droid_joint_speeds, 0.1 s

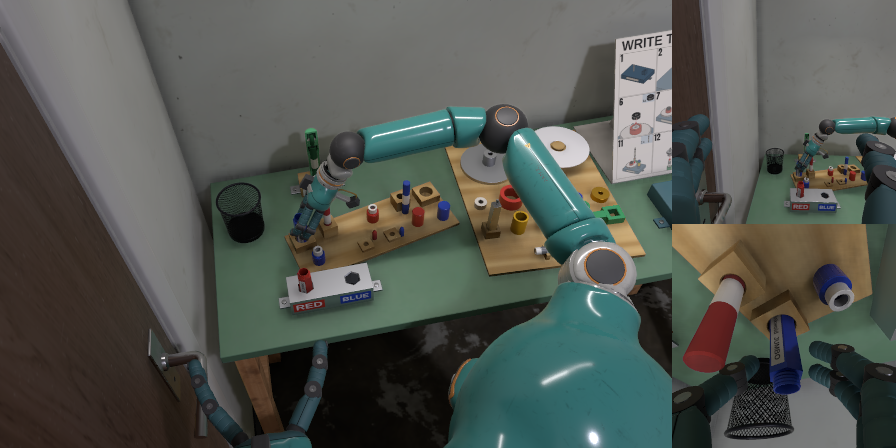R joints 122 59 -88 85 100 -58 -73, 652 -91 83, 36 32 -88, -59 81 5, 44, tips 0 -31 146, 12 30 147, -12 30 146. L joints -15 75 99 134 -55 41 -86, 317 295 428, 77 -63 11, -63 -78 -3, 126, tips 0 75 145, 12 -74 147, -12 -74 147. Torso joints 401. Base. Camera 11 456 1068, 45 -46 -77, -76 -65 -6

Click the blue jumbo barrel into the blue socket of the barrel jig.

[0.00, 0.00, 0.02, -0.04, 0.02, -0.02, -0.05, 0.65, 0.000, 0.000, 0.000, 0.000, 0.000, 0.000, 0.000, 0.000, 0.000, 0.00, 0.00, 0.00, 0.00, 0.00, 0.00, 0.00, 0.00, 0.000, 0.000, 0.000, 0.000, 0.000, 0.000, 0.000, 0.000, 0.000, 0.000, 0.000, 0.000, 0.00]
